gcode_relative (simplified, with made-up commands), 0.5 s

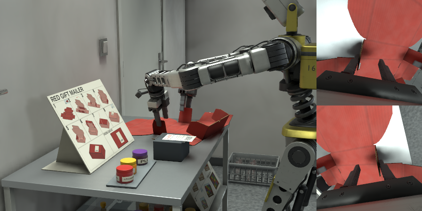R 565 -111 892, 0 33 -94, 0 -94 -33, 55. L 563 118 892, 0 -33 -94, 0 -94 33, 55. Base. Camera -383 1810 1355, 49 -85 -20, -87 -49 -2

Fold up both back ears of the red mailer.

T1 G91 G1 X0.1 Y51.6 Z-26.2 A12.2 B0.0 C0.0 S54.6
T2 G91 G1 X0.2 Y-52.5 Z-27.1 A-12.0 B-0.1 C-0.1 S55.3
